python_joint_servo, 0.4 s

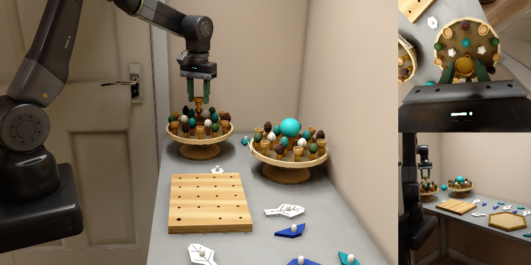R joints -22 39 75 0 66 -17, 588 143 200, 0 0 -100, -63 78 0, 44. Torso joints 469. Base. Camera 149 -915 559, 35 85 -39, 92 -39 -1
arm.servo_j([-0.384, 0.682, 1.304, -0.002, 1.154, -0.298])
arm.gripper.move(0.044)
torso.move(0.469)
base.move(0.000, 0.000, 0.000)

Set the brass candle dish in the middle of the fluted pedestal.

arm.servo_j([-0.407, 0.713, 1.261, -0.001, 1.165, -0.275])
arm.gripper.move(0.039)
